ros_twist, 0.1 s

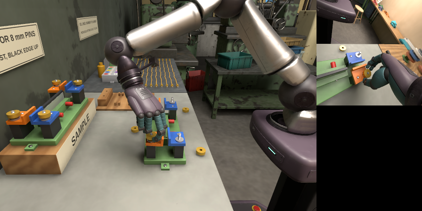R 508 74 100, 0 0 -100, -66 75 0, 32, tips 15 23 125, 24 70 126, 7 71 126, -10 40 66, -21 40 59. Base. Camera 502 531 408, -3 -90 -44, -100 2 1

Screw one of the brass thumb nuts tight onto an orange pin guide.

twist: {linear: {x: 0.000, y: 0.000, z: 0.000}, angular: {x: 0.00, y: 0.00, z: 0.00}}
gripper: {position: 0.031}
thumb: {thumb_x: 0.006, thumb_y: 0.019, thumb_z: -0.002}
index: {index_x: 0.001, index_y: -0.019, index_z: 0.000}
middle: {middle_x: 0.000, middle_y: -0.010, middle_z: 0.000}
ring: {ring_x: 0.000, ring_y: 0.000, ring_z: 0.000}
little: {little_x: 0.000, little_y: 0.000, little_z: 0.000}
cmd_vel: {linear: {x: 0.000, y: 0.000}, angular: {z: 0.00}}
